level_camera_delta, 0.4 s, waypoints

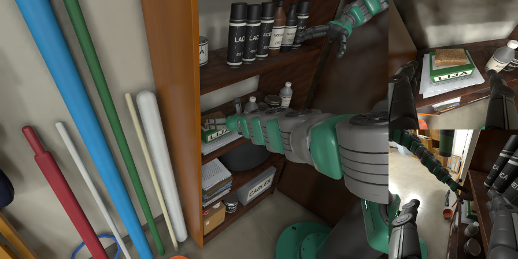R 428 201 725, -76 30 -58, -64 -22 73, 126, tips 0 -75 146, 12 74 147, -12 74 147. L 110 440 632, -26 48 84, 96 0 30, 126, tips 0 75 145, 12 -74 147, -12 -74 147. Camera 950, -2 61 79, 100 4 0

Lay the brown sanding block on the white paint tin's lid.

L473542567512489504500t500499500i500501500m500501500
